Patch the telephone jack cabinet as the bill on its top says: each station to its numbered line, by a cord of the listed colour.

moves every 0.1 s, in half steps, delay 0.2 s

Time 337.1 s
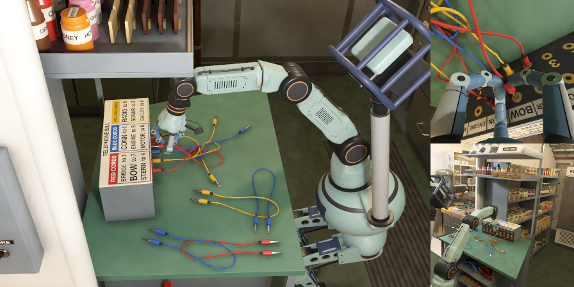C540 R463752541475597495426477437006t500493631i513511632m491500630e563703564

R491498499494500532500
R491498499495500534500i483487486
R491498499495500534500
R489500500494500532500i483486486m516496488
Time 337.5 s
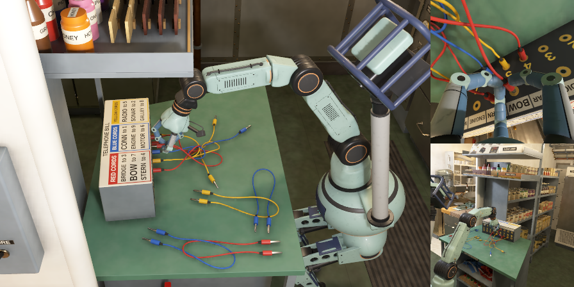C540 R462751541458590492431463438006t500493631i513511632m492500630e573696566

R489498500496500529500
R491498499498500518500
hold
hold
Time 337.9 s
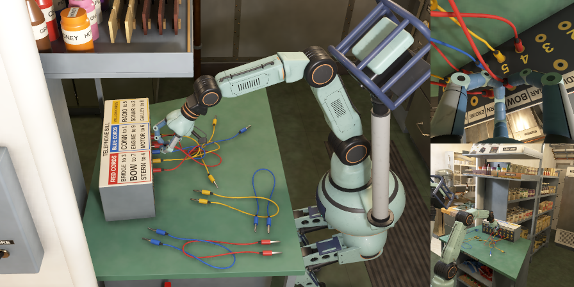C540 R460751540438578489442446439005t500493631i513511632m492499631e582690569

hold
R484500497499502503500t500512492
R475500496499502504500
R473498497499500504500
